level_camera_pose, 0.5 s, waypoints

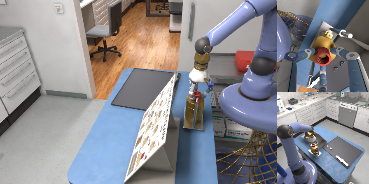R 256 624 855, -1 100 0, -98 -1 20, 48, tips 0 -33 147, 28 16 147, -27 16 147. Base. Camera 779, -2 57 82, 100 4 0
R564656464499600500402499520048t500500500i500500500m500500500 B500500500

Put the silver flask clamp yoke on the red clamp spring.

R564652464499600500402499520051t500499500i502501500m499501500
